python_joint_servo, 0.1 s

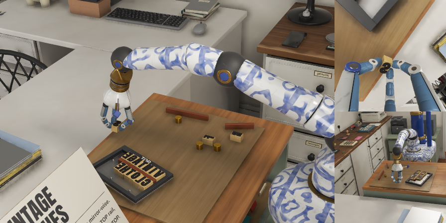R joints -4 63 3 38 -4 64 3, 764 51 66, 26 0 -97, 96 5 26, 19, tips 0 -29 146, 11 5 146, -11 5 147. Torso joints 508. Base. Camera -111 1139 988, 44 -72 -54, -87 -50 -5
arm.servo_j([-0.064, 1.092, 0.044, 0.671, -0.061, 1.116, 0.053])
arm.gripper.move(0.019)
arm.move_thumb(0.000, -0.029, 0.146)
arm.move_index(0.011, 0.005, 0.146)
arm.move_middle(-0.011, 0.005, 0.147)
torso.move(0.508)
base.move(0.000, 0.000, 0.000)

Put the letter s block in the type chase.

arm.servo_j([-0.134, 1.027, 0.012, 0.769, -0.070, 1.091, 0.184])
arm.gripper.move(0.005)
arm.move_thumb(0.000, -0.022, 0.143)
arm.move_index(0.010, 0.001, 0.145)
arm.move_middle(-0.010, 0.002, 0.146)
